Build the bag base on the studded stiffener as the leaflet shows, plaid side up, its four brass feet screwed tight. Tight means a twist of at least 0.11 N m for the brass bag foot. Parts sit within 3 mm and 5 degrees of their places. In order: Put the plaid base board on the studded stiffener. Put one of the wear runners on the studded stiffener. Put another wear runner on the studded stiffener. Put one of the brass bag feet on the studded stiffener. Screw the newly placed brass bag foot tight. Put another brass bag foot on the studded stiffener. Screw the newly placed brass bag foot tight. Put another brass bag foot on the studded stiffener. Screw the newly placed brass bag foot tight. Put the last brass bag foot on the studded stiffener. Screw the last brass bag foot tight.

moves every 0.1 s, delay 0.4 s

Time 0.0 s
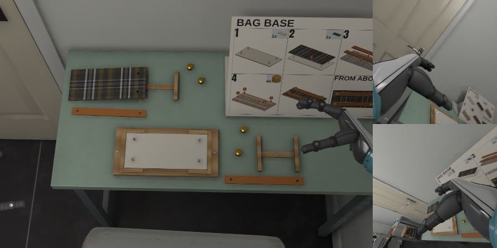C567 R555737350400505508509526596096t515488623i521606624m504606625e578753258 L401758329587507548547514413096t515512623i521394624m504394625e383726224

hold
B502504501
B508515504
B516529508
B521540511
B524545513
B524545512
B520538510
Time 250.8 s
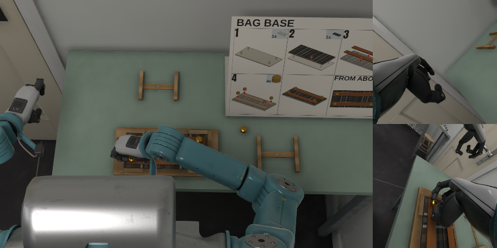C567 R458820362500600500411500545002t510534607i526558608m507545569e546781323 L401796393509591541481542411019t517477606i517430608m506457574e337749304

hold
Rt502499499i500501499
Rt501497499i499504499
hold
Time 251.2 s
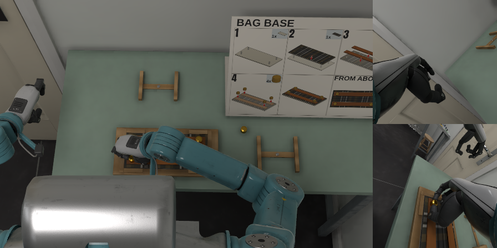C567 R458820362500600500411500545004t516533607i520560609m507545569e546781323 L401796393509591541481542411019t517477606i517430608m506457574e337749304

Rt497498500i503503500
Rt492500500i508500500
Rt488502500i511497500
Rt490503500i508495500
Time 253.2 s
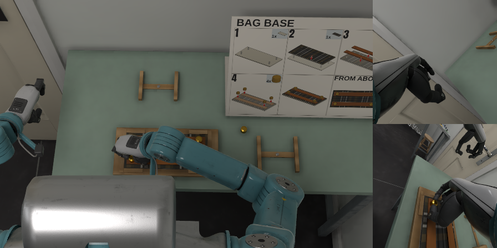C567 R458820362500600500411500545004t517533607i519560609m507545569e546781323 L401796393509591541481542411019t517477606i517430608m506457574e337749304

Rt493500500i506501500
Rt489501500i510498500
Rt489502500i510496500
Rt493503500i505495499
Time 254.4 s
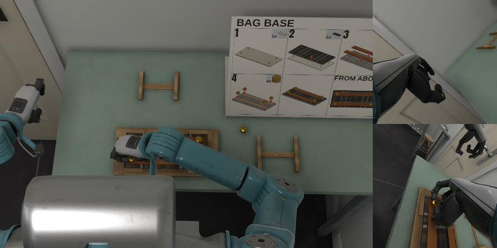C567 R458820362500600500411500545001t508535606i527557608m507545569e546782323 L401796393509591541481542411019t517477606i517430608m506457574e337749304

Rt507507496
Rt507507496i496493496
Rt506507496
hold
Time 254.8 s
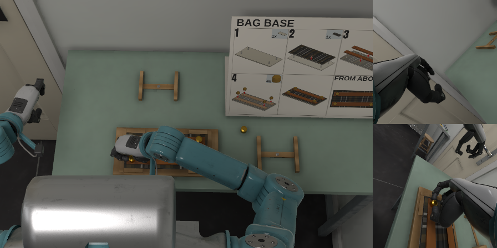C567 R458820362500600500411500545002t511534607i525559608m507545569e546781323 L401796393509591541481542411019t517477606i517430608m506457574e337749304

Rt502498499i500502499
Rt501497500i499505500
Rt500497500i500504500
Rt496499500i504502500
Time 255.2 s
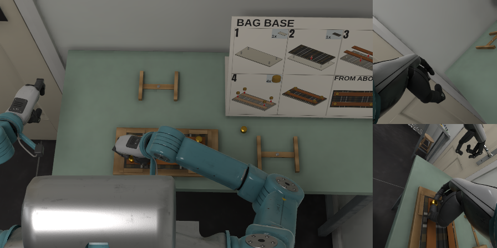C567 R458820362500600500411500545004t518533607i518560608m507545569e546781323 L401796393509591541481542411019t517477606i517430608m506457574e337749304

Rt491501500i509499500
Rt488502500i511496500
Rt491503500i507495500
Rt497505500i501494499
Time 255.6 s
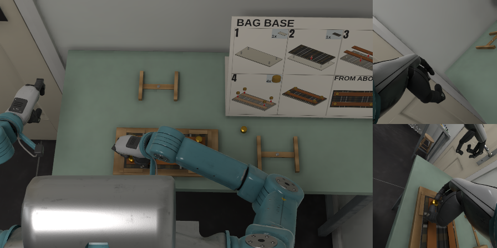C567 R458820362500600500411500545009t519530606i518564608m507545569e546782323 L401796393509591541481542411019t517477606i517430608m506457574e337749304

Rt503508498i496492497
Rt506510497i495491496
Rt507506498i496493497
Ri496494497
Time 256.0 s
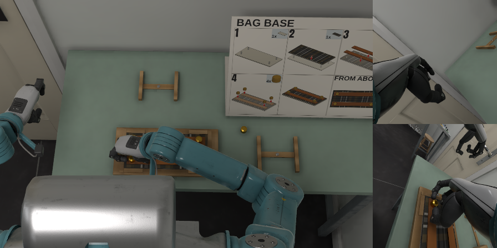C567 R458820362500600500411500545006t507532606i529561608m507545569e546782323 L401796393509591541481542411019t517477606i517430608m506457574e337749304

Rt507505497i495494496
Rt507506497i495494496
Rt507506496i495494496
Rt508507496
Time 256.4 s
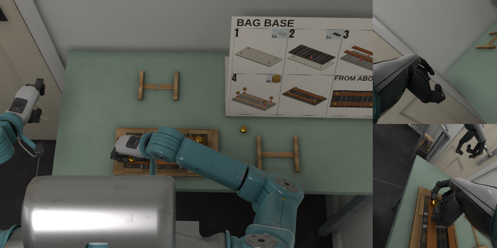C567 R458820362500600500411500545000t508536606i527557608m507545569e546782323 L401796393509591541481542411019t517477606i517430608m506457574e337749304

Ri496493496
Rt506507496
hold
Rt502499499i500500499
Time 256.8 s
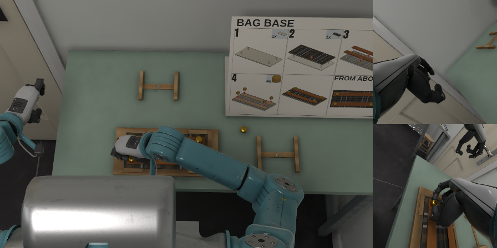C567 R458820362500600500411500545003t512534607i523560609m507545569e546782323 L401796393509591541481542411019t517477606i517430608m506457574e337749304

Rt501498499i500504499
Rt501497500
Rt497498500i502503500
R500500500t492500500i507500500
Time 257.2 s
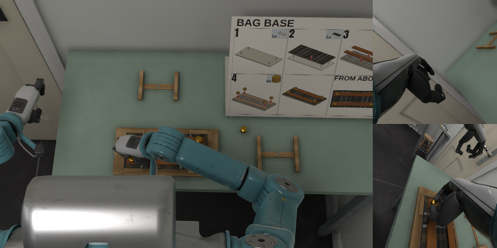C567 R458820362500600500411500545005t519533607i518560608m507545569e546782323 L401796393509591541481542411019t517477606i517430608m506457574e337749304

Rt488502500i510497500
Rt489503500i509496500
Rt495504500i504495500
Rt501507499i498493499
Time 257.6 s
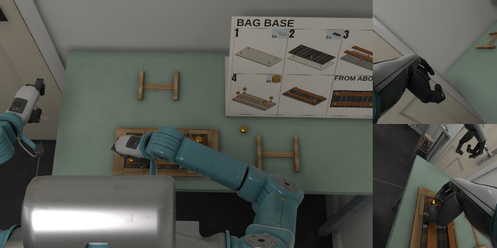C567 R458820362500600500411500545009t519530606i518564607m507545569e546782323 L401796393509591541481542411019t517477606i517430608m506457574e337749304

Rt506509498i495491497
Rt507507498i495492497
hold
Rt507505497i496494496
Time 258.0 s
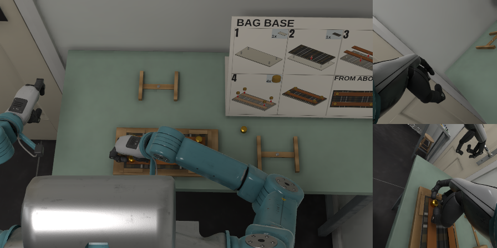C567 R458820362500600500411500545005t506533606i529561608m507545569e546782323 L401796393509591541481542411019t517477606i517430608m506457574e337749304

Rt507505497i495494496
Rt507506497
Rt507506497i495493496
Rt507507496i496493496
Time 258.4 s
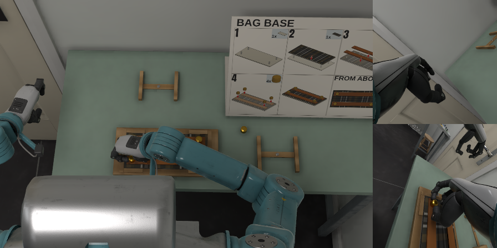C567 R458820362500600500411500545001t509536607i527558608m507545569e546782323 L401796393509591541481542411019t517477606i517430608m506457574e337749304

Rt507507496
hold
Rt502499499i499500499
Rt502498499i499502499
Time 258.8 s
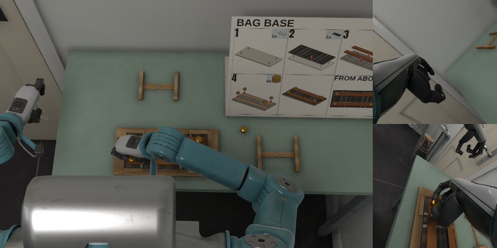C567 R458820362500600500411500545003t514534607i522560609m507545569e546782323 L401796393509591541481542411019t517477606i517430608m506457574e337749304

Rt502497499i499504499
Rt499498500i500503500
Rt494499500i505502500
Rt489501500i509499500
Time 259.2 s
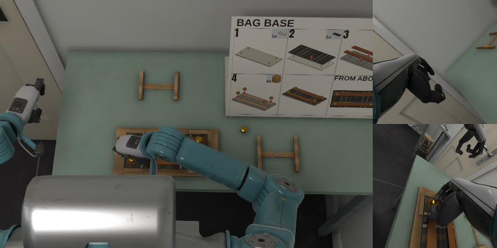C567 R459820362500600500411500545005t518532607i518561608m507545569e546782323 L401796393509591541481542411019t517477606i517430608m506457574e337749304

Rt489502500i511496500
Rt493503500i507495500
Rt499506500i501493499
Rt504509498i495491497
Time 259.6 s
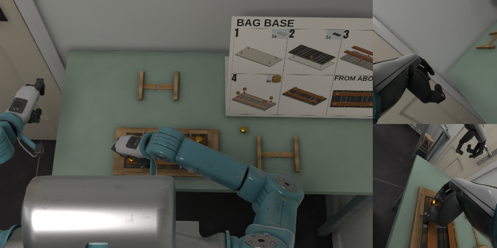C567 R458820362500600500411500545009t517530606i519564608m507545569e546782323 L401796393509591541481542411019t517477606i517430608m506457574e337749304

Rt506510498i494491497
Rt506506498
Rt507505498i496494497
Rt507505497
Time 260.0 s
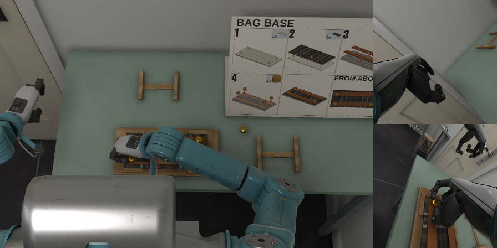C567 R458820362500600500411500545003t507533606i529559608m507545569e546782323 L401796393509591541481542411019t517477606i517430608m506457574e337749304

Rt507506497i495494496
Rt507506496
Rt507507496i495494495
Rt507507496
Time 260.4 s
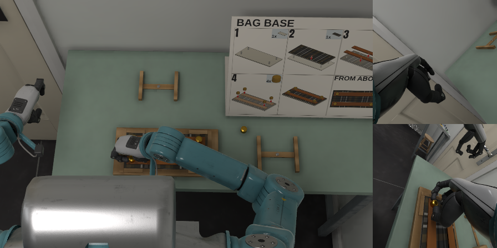C567 R458820362500600500411500545001t509535607i526558609m507545569e546782323 L401796393509591541481542411019t517477606i517430608m506457574e337749304

Rt507507496
Ri500492496
Rt502499500i499501500
Rt501497500i499504500
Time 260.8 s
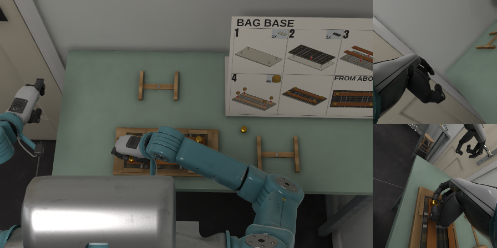C567 R458820362500600500411500545003t514534607i522560609m507545569e546782323 L401796393509591541481542411019t517477606i517430608m506457574e337749304

Rt500497500
Rt496498499i503502499
Rt491500500i508499500
Rt488502500i510497500
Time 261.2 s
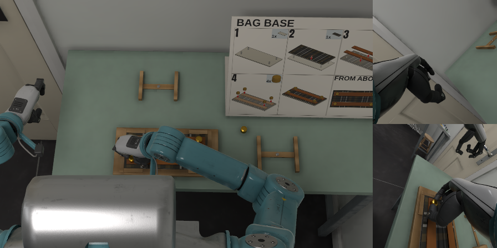C567 R459820362500600500411500545005t519533606i518561608m507545569e546782323 L401796393509591541481542411019t517477606i517430608m506457574e337749304

Rt490503500i508496500
Rt496504500i503495499
Rt503507499i498492498
Rt506510498i495490497
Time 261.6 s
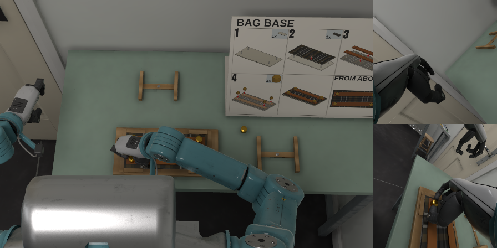C567 R458820362500600500411500545009t515530606i522564608m507545569e546782323 L401796393509591541481542411019t517477606i517430608m506457574e337749304

Rt507507498i495493497
hold
Rt507505497i495494496
Rt507506497
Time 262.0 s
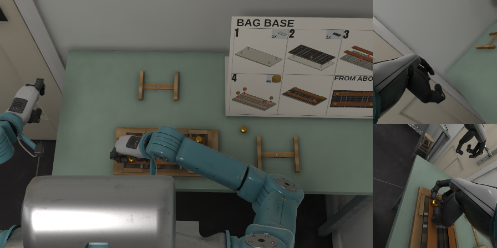C567 R458820362500600500411500545002t507535606i528558607m507545569e546782323 L401796393509591541481542411019t517477606i517430608m506457574e337749304

Rt507506497i495494496
Rt507507496
Rt507507496i496493496
Rt506507496
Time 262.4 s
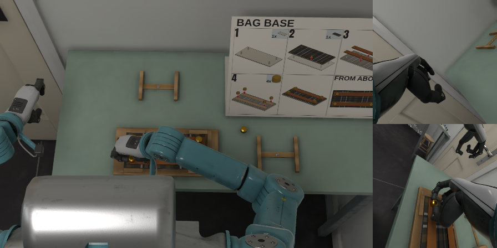C567 R458820362500600500411500545001t510535607i526558608m507545569e546782323 L401796393509591541481542411019t517477606i517430608m506457574e337749304

hold
Rt502499499i499500499
Rt502498499i499503499
Rt502497499i499504499
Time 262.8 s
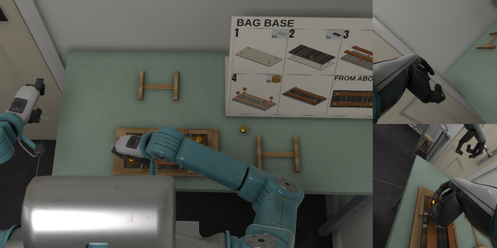C567 R458820362500600500411500545004t516533607i521560609m507545569e546782323 L401796393509591541481542411019t517477606i517430608m506457574e337749304

Rt499498500i501503500
Rt493499500i505501500
Rt489501500i510498500
Rt489503500i510496500
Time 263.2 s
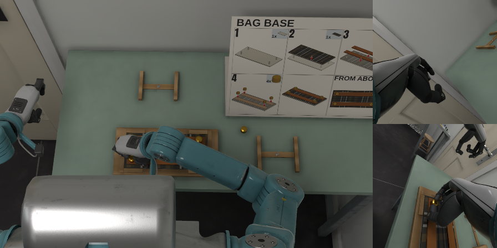C567 R459820362500600500411500545006t518532606i518562608m507545569e546782323 L401796393509591541481542411019t517477606i517430608m506457574e337749304

Rt493504500i505495499
Rt500506500i499493499
Rt505509498i495491497
Rt506509498i495491497
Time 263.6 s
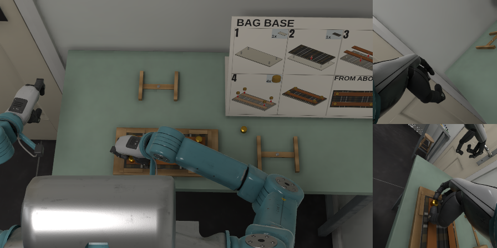C567 R458820362500600500411500545009t513530606i524564608m507545569e546782323 L401796393509591541481542411019t517477606i517430608m506457574e337749304

Rt506506498i496494497
Rt507505498
Rt507505497i495494496
Rt507505497i495494496
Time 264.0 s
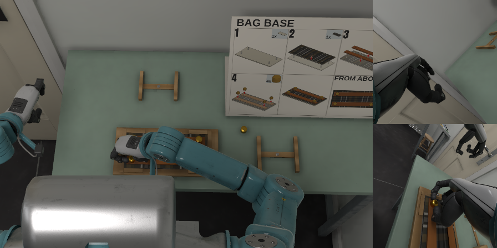C567 R458820362500600500411500545000t508536606i527557607m507545569e546782323 L401796393509591541481542411019t517477606i517430608m506457574e337749304

Rt507506496i495494496
Rt507507496i496493496
Rt507507496
Rt507507496i499492496
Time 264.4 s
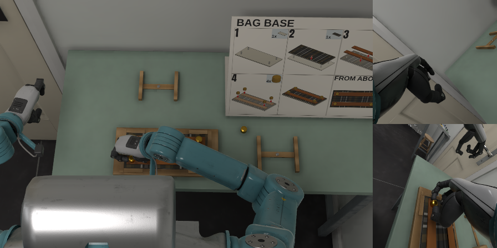C567 R458820362500600500411500545002t510535607i526558608m507545569e546782323 L401796393509591541481542411019t517477606i517430608m506457574e337749304

hold
Rt502498499i499502499
Rt501497499i499504499
Rt500497500
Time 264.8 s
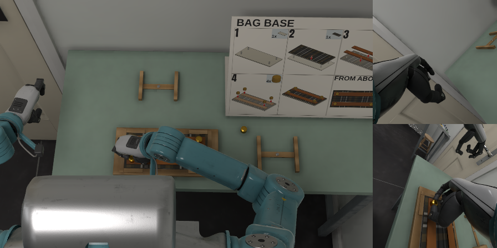C567 R458820362500600500411500545004t516533607i519561609m507545569e546782323 L401796393509591541481542411019t517477606i517430608m506457574e337749304

Rt496499500i504502500
Rt490501500i508499500
Rt488502500i511497500
Rt491503500i507495500
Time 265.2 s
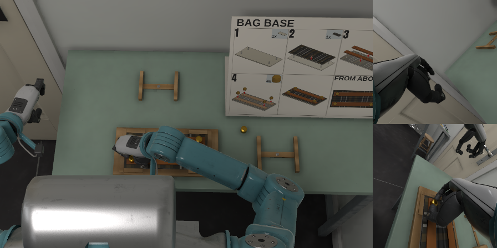C567 R459820362500600500411500545007t519531606i518563608m507545569e546782323 L401796393509591541481542411019t517477606i517430608m506457574e337749304

Rt498505500i502494499
Rt504508499i497492498
Rt506509498i495491497
Rt506506498
